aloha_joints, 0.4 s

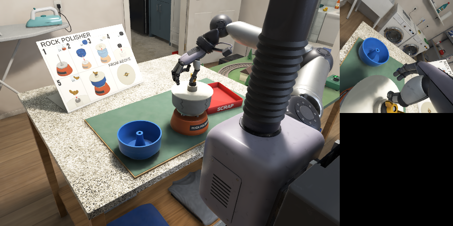R joints 124 74 73 109 -59 -70 -29, 444 -192 1093, 1 0 -100, 46 89 0, 34, tips 7 26 103, 18 73 105, 4 73 105, -9 33 55. Torso joints 775. Base. Camera -136 346 1471, 66 -53 -54, -61 -79 3
[2.168, 1.292, 1.282, 1.894, -1.030, -1.217, -0.509, 0.43, 0.007, 0.026, 0.103, 0.018, 0.073, 0.105, 0.004, 0.073, 0.105, -0.009, 0.033, 0.055, 0.775, 0.000, 0.000, 0.000]

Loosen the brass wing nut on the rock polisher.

[2.160, 1.273, 1.257, 1.758, -1.033, -1.225, -0.553, 0.44, 0.008, 0.025, 0.103, 0.018, 0.073, 0.105, 0.004, 0.073, 0.105, -0.009, 0.034, 0.055, 0.775, 0.000, 0.000, 0.000]
